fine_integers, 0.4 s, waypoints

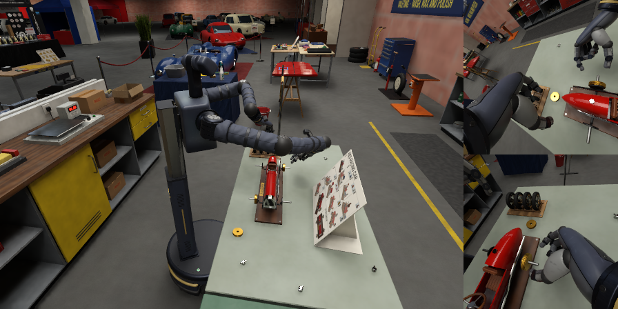R 538 -204 121, -68 16 -71, 47 85 -25, 36, tips 15 12 124, 15 81 126, 6 44 74, -10 40 66, -22 40 59. L 433 -67 220, 2 0 -100, -96 -27 -1, 42, tips 15 -7 124, 15 -86 126, 6 -43 74, -10 -40 66, -21 -39 59. Base. Camera -188 -1312 892, 27 83 -49, 95 -32 -3
53827,-20375,12070,-7013,-22546,642,3562,1502,1193,12425,1511,8150,12565,624,4360,7408,-969,4034,6596,-2169,3960,5900,43315,-6673,21989,-24948,18997,-243,4237,1514,-737,12433,1487,-8613,12559,632,-4335,7406,-969,-4018,6611,-2134,-3912,5949,0,0,0

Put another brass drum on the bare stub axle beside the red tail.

53919,-20460,11954,-7017,-22544,641,3576,1519,1200,12428,1532,8243,12559,626,4358,7332,-973,4035,6610,-2158,3986,5837,43304,-6681,21991,-24948,18996,-243,4230,1516,-688,12432,1490,-8631,12559,634,-4364,7342,-974,-4018,6589,-2118,-3893,5946,1,0,1
